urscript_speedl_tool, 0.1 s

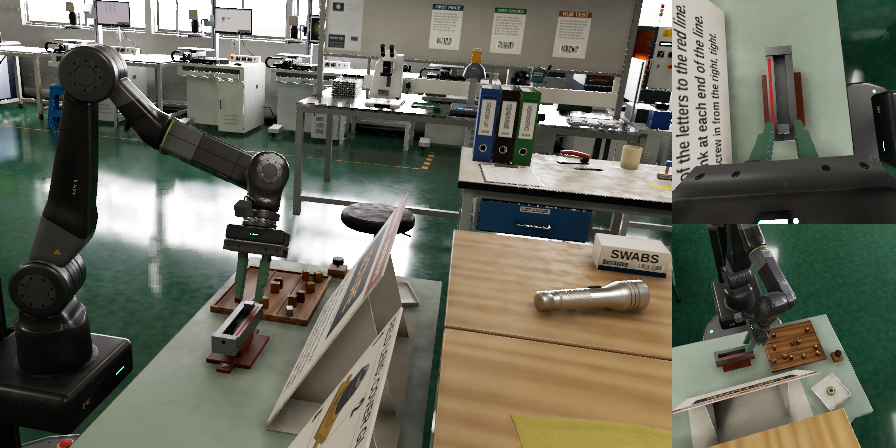R -131 489 1042, -8 91 -41, -98 0 20, 26. Camera 577, 2 32 95, 100 -6 0

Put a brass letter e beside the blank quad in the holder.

speedl(in_tool([-0.060, 0.017, -0.115, 0.37, -0.01, -0.75]), a=5)
rq_move(194)
